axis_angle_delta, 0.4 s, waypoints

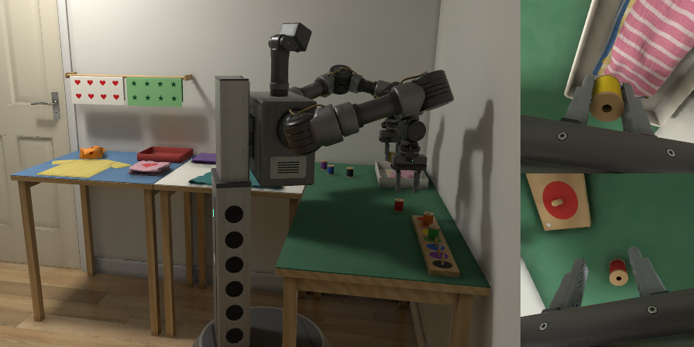R 483 -113 861, 0 0 -100, -97 23 0, 50. L 621 310 873, 0 0 -100, 98 -18 0, 31. Base. Camera -301 -1629 1332, 17 95 -25, 99 -17 1

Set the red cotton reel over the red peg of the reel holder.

right position: 0.6 5.7 -2.1; rotation: 0.44 0.37 0.82 0.9
left position: 0.0 0.0 0.0; gripper: 2.2
base: 0.0 0.0 0.0
